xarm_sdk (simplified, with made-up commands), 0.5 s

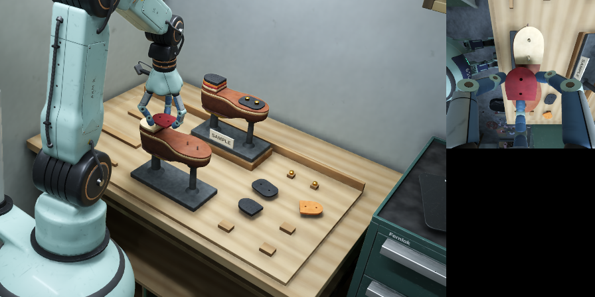R 330 72 234, 0 -1 -100, 86 -50 0, 56, tips 0 -35 146, 32 18 146, -31 18 146. Base. Camera -554 -706 962, 69 45 -57, 59 -80 7
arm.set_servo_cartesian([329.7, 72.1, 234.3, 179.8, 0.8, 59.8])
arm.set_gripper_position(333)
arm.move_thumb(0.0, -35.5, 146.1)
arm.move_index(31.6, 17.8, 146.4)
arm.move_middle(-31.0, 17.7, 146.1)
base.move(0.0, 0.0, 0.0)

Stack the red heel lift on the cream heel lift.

arm.set_servo_cartesian([337.7, 99.3, 233.1, 180.0, 0.5, 60.5])
arm.set_gripper_position(245)
arm.move_thumb(0.0, -30.1, 144.7)
arm.move_index(24.3, 13.2, 144.4)
arm.move_middle(-24.5, 13.7, 144.6)
